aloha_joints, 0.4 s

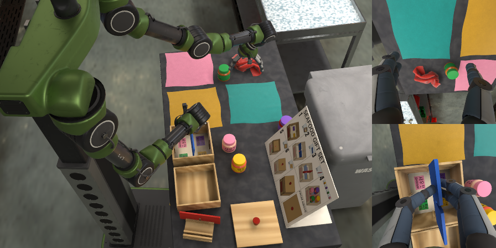R joints -54 7 80 37 -96 39, 283 207 151, 8 40 -91, 98 11 14, 0, tips 0 -3 142, 12 13 147, -12 13 147. L joints 29 41 40 -20 -116 -33, 540 520 211, 0 0 -100, -100 0 0, 126, tips 0 75 145, 12 -74 147, -12 -74 147. Torso joints 843. Base. Camera 429 -766 1566, -9 57 -81, 100 7 -7
[0.512, 0.715, 0.699, -0.358, -2.020, -0.568, 1.00, 0.000, 0.075, 0.145, 0.012, -0.074, 0.147, -0.012, -0.074, 0.147, -0.938, 0.129, 1.396, 0.649, -1.679, 0.673, 0.00, 0.000, -0.003, 0.142, 0.012, 0.013, 0.147, -0.012, 0.013, 0.147, 0.843, 0.000, 0.000, 0.000]

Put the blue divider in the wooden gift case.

[0.512, 0.716, 0.698, -0.357, -2.019, -0.567, 1.00, 0.000, 0.075, 0.145, 0.012, -0.074, 0.147, -0.012, -0.074, 0.147, -0.991, 0.118, 1.420, 0.570, -1.645, 0.743, 0.00, 0.000, 0.017, 0.131, 0.012, -0.010, 0.136, -0.012, -0.011, 0.136, 0.843, 0.000, 0.000, 0.001]
